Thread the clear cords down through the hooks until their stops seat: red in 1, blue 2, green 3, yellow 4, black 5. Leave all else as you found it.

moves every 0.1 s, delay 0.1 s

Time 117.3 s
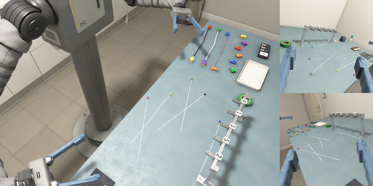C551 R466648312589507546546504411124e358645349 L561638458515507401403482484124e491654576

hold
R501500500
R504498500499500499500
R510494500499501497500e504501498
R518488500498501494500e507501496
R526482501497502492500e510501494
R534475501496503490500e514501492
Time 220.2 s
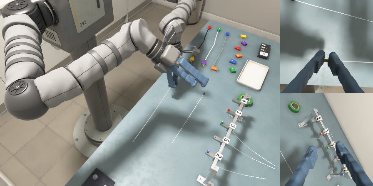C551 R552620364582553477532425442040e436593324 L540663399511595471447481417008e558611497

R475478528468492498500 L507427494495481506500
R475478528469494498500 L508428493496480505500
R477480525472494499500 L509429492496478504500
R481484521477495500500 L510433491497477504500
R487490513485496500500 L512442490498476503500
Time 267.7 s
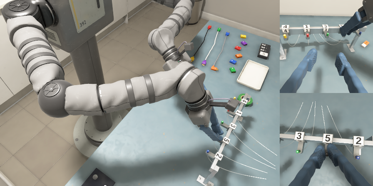C551 R567649328552583480465500406005e450601331 L557643365554544428420500440040e555616488

R501501500
hold
hold
hold
hold
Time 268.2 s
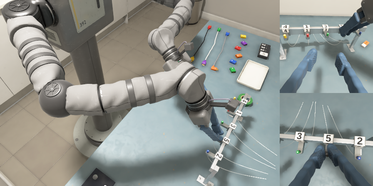C551 R567649328552583480465500406005e451602331 L557643365554544428420500440040e555616488

hold
hold
R500500500500500500510
R500500500500500500508
hold
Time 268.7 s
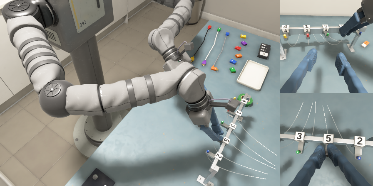C551 R567649328552583480465500406005e451601331 L557643365554544428420500440040e555616488

hold
hold
hold
hold
R500493499
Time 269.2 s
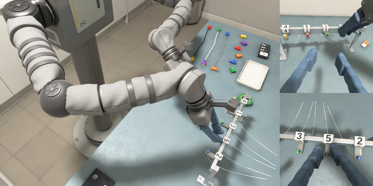C551 R567649328552583480465500406014e451601331 L557643365554544428420500440040e555616488

R499484498
R498482493
R496488490
R496496489
R498502493
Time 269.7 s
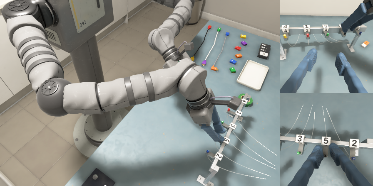C551 R567644326552583480465500406014e450599331 L557643365554544428420500440040e555616488

R500506497
R501509499
R501508500
R500504500
R498495501
